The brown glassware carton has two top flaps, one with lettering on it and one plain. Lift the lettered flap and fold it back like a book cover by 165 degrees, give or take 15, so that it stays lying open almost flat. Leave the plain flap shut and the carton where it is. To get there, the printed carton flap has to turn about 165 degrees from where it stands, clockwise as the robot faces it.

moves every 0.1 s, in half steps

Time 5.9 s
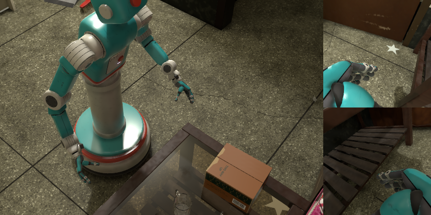C550 R440831444588541477463529412063t510492581i514569582m503570583r492570580l481569568e409765487 L532818529494556418405471487063t510508581i514431582m503430583r492430580l481431568e482763581

R500540500e501540498 L499538502e504538501
R501528498e500530500 L500526500e503528500
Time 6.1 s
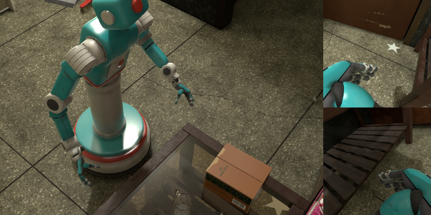C550 R440836444588541477463529412063t510492581i514569582m503570583r492570580l481569568e409770487 L532823529494556418405471487063t510508581i514431582m503430583r492430580l481431568e483767581

Le503514500
R500500500 L500500500
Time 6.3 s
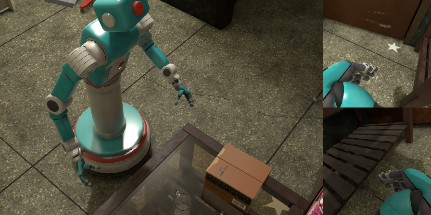C550 R440837443588540477463529412063t510492581i514569582m503570583r492570580l481569568e409772487 L532823529494556418405471487063t510508581i514431582m503430583r492430580l481431568e483769582

hold
hold
hold
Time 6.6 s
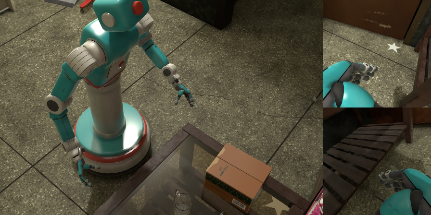C550 R440837443588540477463529412063t510492581i514569582m503570583r492570580l481569568e409771487 L532823529494556418405471487063t510508581i514431582m503430583r492430580l481431568e483769582

hold
Re508504512
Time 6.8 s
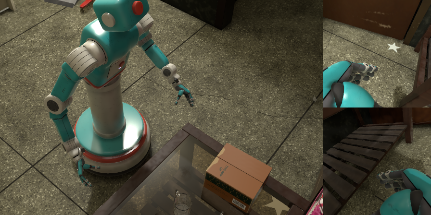C550 R440837443588540477463529412063t510492581i514569582m503570583r492570580l481569568e409771487 L532823529494556418405471487063t510508581i514431582m503430583r492430580l481431568e483769582

Re513508519
Re513508519
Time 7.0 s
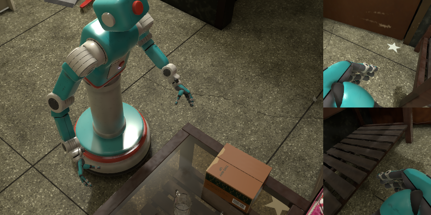C550 R440837443589540477464529412063t510492581i514569582m503570583r492570580l481569568e410772489 L532823529494556418405471487063t510508581i514431582m503430583r492430580l481431568e483768582

Re513508516
R502492501496498502500
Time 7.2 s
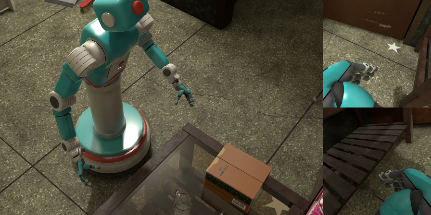C550 R440837443588541477464529411063t510492581i514569582m503570583r492570580l481569568e411773491 L532823529494556418405471487063t510508581i514431582m503430583r492430580l481431568e483768582

R512458505487492510500e481486544
R520422507477486517500e465472565
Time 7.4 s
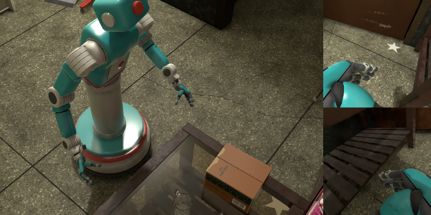C550 R442831444587543478466522409063t510492581i514569582m503570583r492570580l481569568e409772495 L532823529494556418405471487063t510508581i514431582m503430583r492430580l481431568e483769582

R525406508472484521500
R532406509472482521500
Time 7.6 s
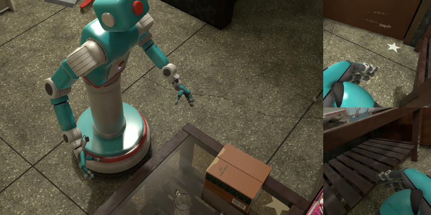C550 R444821445585548478470510405063t510492581i514569582m503570583r492570580l481569568e406768502 L532823529494556418405471487063t510508581i514431582m503430583r492430580l481431568e483769582

R539408507472482521500
R543410505472482521500
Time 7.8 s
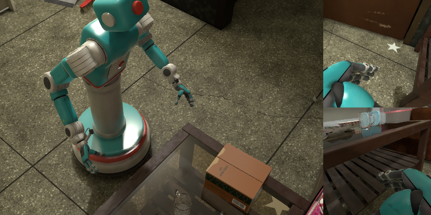C550 R449812446582553479476498403063t510492581i514569582m503570583r492570580l481569568e404765507 L532823529494556418405471487063t510508581i514431582m503430583r492430580l481431568e483769582

R549414505472482521500
R554418504470482519500
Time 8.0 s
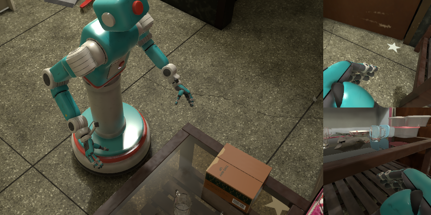C550 R454803446579557478484486402063t510492581i514569582m503570583r492570580l481569568e403763510 L532823529494556418405471487063t510508581i514431582m503430583r492430580l481431568e483769582

R560422504470482519500
R566428503472482521500
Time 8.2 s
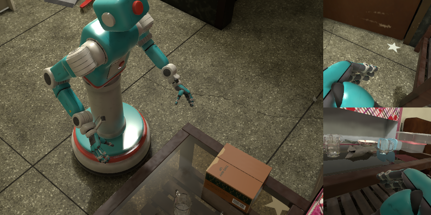C550 R461795446576561477492474404063t510492581i514569582m503570583r492570580l481569568e404763511 L532823529494556418405471487063t510508581i514431582m503430583r492430580l481431568e483769582

R571434500472482521500e508518475
R576440497472482521500
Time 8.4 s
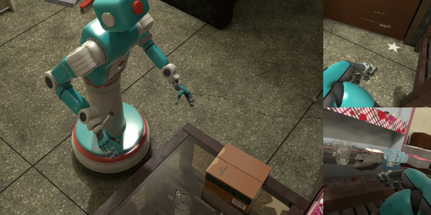C550 R469788446572564475500464407063t510492581i514569582m503570583r492570580l481569568e405765509 L532823529494556418405471487063t510508581i514431582m503430583r492430580l481431568e483768582

R580446495472482521500
R585452496473482519500
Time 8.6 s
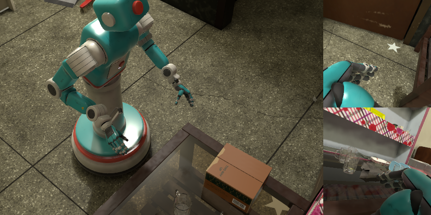C550 R475784446570567474507457410063t510492581i514569582m503570583r492570580l481569568e407769504 L532823529494556418405471487063t510508581i514431582m503430583r492430580l481431568e483768582

R589460494473482519500e547540427
R590468493472482521500e558536420
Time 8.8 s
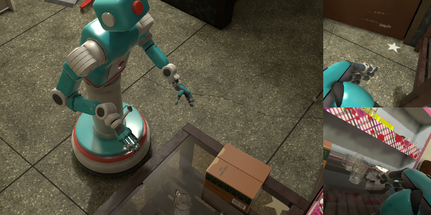C550 R487779445565570471519447417063t510492581i514569582m503570583r492570580l481569568e412773497 L532823529494556418405471487063t510508581i514431582m503430583r492430580l481431568e483768582

R590474490471482522500e569530425
R591480489472480521500
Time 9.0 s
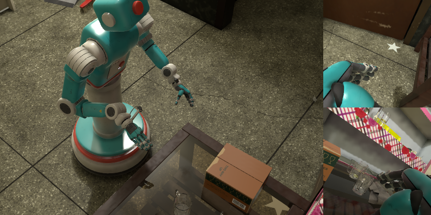C550 R497777443562572467529441425063t510492581i514569582m503570583r492570580l481569568e420776489 L532823529494556418405471487063t510508581i514431582m503430583r492430580l481431568e483768582

R593486487472480521500
R594490486472482521500
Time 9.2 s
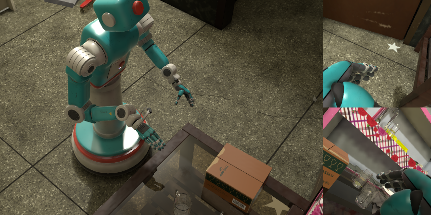C550 R507775442558573464539436434063t510492581i514569582m503570583r492570580l481569568e428778482 L532823529494556418405471487063t510508581i514431582m503430583r492430580l481431568e483768582

R595496484472482521500
R595502484472482521500
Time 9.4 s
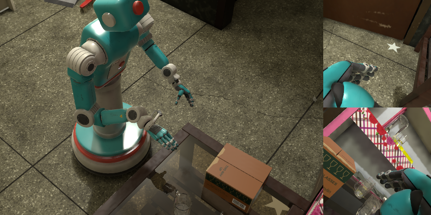C550 R515775440556573460546433441063t510492581i514569582m503570583r492570580l481569568e437777477 L532823529494556418405471487063t510508581i514431582m503430583r492430580l481431568e483768582

R594506486475482520500e578478451
R590508484475482520500e575470456
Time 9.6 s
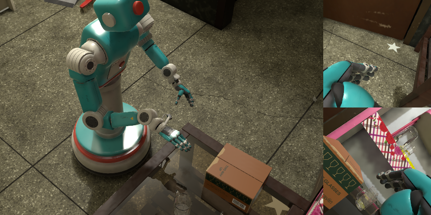C550 R527776438551573456557432454063t510492581i514569582m503570583r492570580l481569568e445775472 L532823529494556418405471487063t510508581i514431582m503430583r492430580l481431568e483768582

R575508486477484517500e564468462
R556508490484488513500e547470472
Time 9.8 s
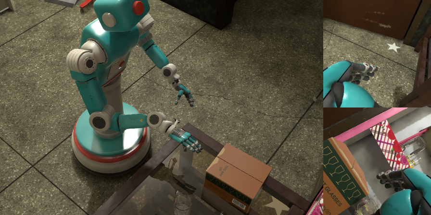C550 R534777437550573453562432461063t510492581i514569582m503570583r492570580l481569568e452772468 L532823529494556418405471487063t510508581i514431582m503430583r492430580l481431568e483768582

R528504495492494506500e527482484
R507500498
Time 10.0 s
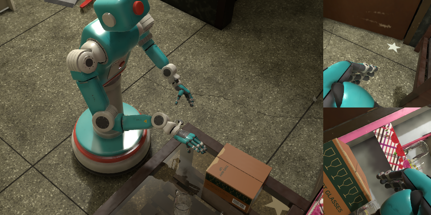C550 R538777436549572451565433465063t510492581i514569582m503570583r492570580l481569568e455770466 L532823529494556418405471487063t510508581i514431582m503430583r492430580l481431568e483768582

hold
hold
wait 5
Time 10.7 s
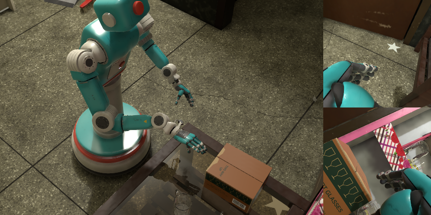C550 R537777436549572451565433465063t510492581i514569582m503570583r492570580l481569568e455770466 L532823529494556418405471487063t510508581i514431582m503430583r492430580l481431568e483768582

Rt513508502i500505498m500503500r500501500
Rt533527497i501511494m500509498r499506498l499501499
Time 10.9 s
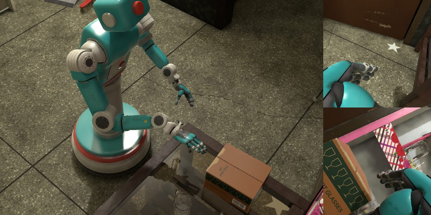C550 R537777436549572451565433465063t518496583i514572581m503572583r492571580l481569568e455770466 L532823529494556418405471487063t510508581i514431582m503430583r492430580l481431568e483768582

Rt538547485i503520487m500518495r499511496l497505496
Rt522558472i503520485m500523489r497519489l494510492
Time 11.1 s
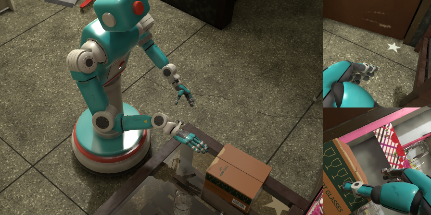C550 R537777436549572451565433465048t549527574i516584574m503584580r491579577l480571566e455770466 L532823529494556418405471487063t510508581i514431582m503430583r492430580l481431568e483768582

Rt497550471m500520487r498515490l494511490
Rt486531482i501505494m500510493r498509493l495507493
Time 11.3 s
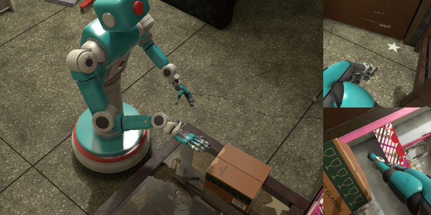C550 R537778436549572451565433465026t547560554i517593566m502598571r489590570l476578561e455770466 L532823529494556418405471487063t510508581i514431582m503430583r492430580l481431568e483768582

Rt489513493i501501499m500504497r499504497
Rt495502501i501497503m500493506r500500501
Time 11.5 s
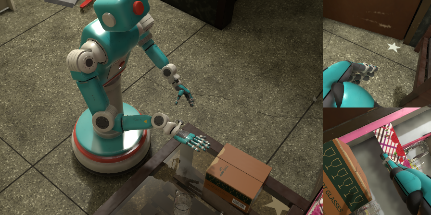C550 R537778436549572451565433465020t540566550i518593566m502599570r488593568l474578560e455770466 L532823529494556418405471487063t510508581i514431582m503430583r492430580l481431568e483768582

Rt495495507i501493506m500463514r501482510l500494505
Rt491491510i501486511m501434496r503447506l505468510
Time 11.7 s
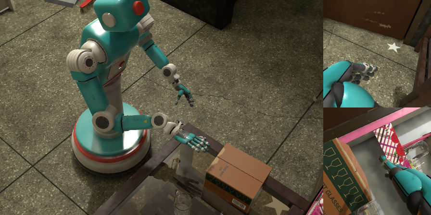C550 R537778436549572451565433465007t537564556i518588571m503574583r489580577l475574564e455770466 L532823529494556418405471487063t510508581i514431582m503430583r492430580l481431568e483768582

Rt486488509i501485510m501440468r505436478l510449493
Rt487490505i501488507m501468460r504457461l510457472
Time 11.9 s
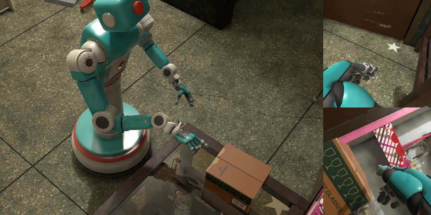C550 R537778436549572451565433465000t527556562i519578578m503528558r493529563l480532563e455770466 L532823529494556418405471487063t510508581i514431582m503430583r492430580l481431568e483768582

Rt491496501i500492503l509481469
Rt497498500
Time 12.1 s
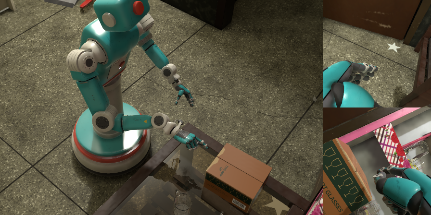C550 R537777436549572451565433465000t522553562i519573580m504526544r494524542l486524541e455770466 L532823529494556418405471487063t510508581i514431582m503430583r492430580l481431568e483768582

Rt499498500m500500497r500500496
R498502499r500500497l500500497
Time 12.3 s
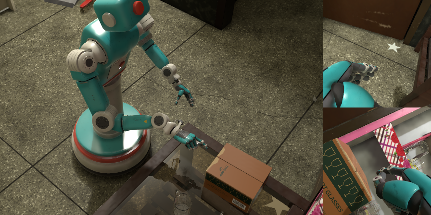C550 R537778436549572451565433465000t522553562i519572580m504526543r494524541l486524538e455770466 L532823529494556418405471487063t510508581i514431582m503430583r492430580l481431568e483768582

R502518494l500501497
R506534490l500500499
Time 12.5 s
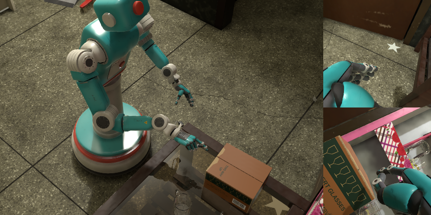C550 R538780435549572451565433465000t522552562i519572580m504526542r494524539l486525536e456770466 L532823529494556418405471487063t510508581i514431582m503430583r492430580l481431568e483768582

R509540487l500500499
R510538485500500497500
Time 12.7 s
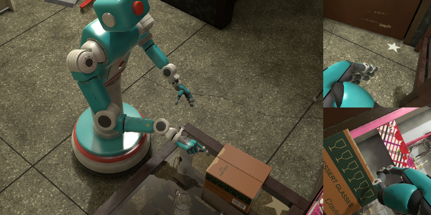C550 R539784434549572451565433465000t522551562i519572580m504526542r494524539l486524536e457770468 L532823529494556418405471487063t510508581i514431582m503430583r492430580l481431568e483768582

R513532485
R516522485
